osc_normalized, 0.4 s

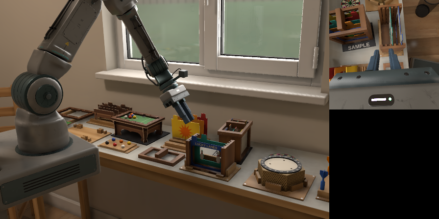R 545 -118 163, 16 -55 -82, -96 -28 0, 22. Base. Camera -315 -993 578, 62 73 -29, 75 -66 -3

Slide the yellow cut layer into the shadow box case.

[0.296, 0.513, 0.004, -0.015, -0.005, -0.002, 0.60, 0.000, 0.000, 0.000]
